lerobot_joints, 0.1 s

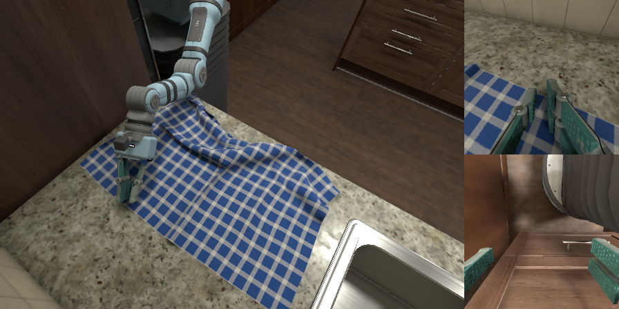R joints -16 13 125 13 -108 8, 222 -253 650, 0 0 -100, 0 100 0, 120. L joints 55 20 63 1 -65 -167, 672 435 939, 75 33 -57, 40 -91 0, 14. Torso joints 244. Camera 747 768 1527, -46 -28 -85, -57 82 3
{"right_j1.pos": -15.9, "right_j2.pos": 13.1, "right_j3.pos": 125.2, "right_j4.pos": 13.3, "right_j5.pos": -108.4, "right_j6.pos": 7.9, "right_grip.pos": 100, "left_j1.pos": 55.1, "left_j2.pos": 20.2, "left_j3.pos": 63.0, "left_j4.pos": 1.1, "left_j5.pos": -65.1, "left_j6.pos": -166.9, "left_grip.pos": 11, "t1.pos": 243.8}

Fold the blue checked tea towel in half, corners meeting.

{"right_j1.pos": -15.8, "right_j2.pos": 13.1, "right_j3.pos": 125.2, "right_j4.pos": 13.2, "right_j5.pos": -108.5, "right_j6.pos": 7.9, "right_grip.pos": 100, "left_j1.pos": 55.2, "left_j2.pos": 20.1, "left_j3.pos": 62.2, "left_j4.pos": 0.9, "left_j5.pos": -64.4, "left_j6.pos": -167.0, "left_grip.pos": 12, "t1.pos": 243.7}
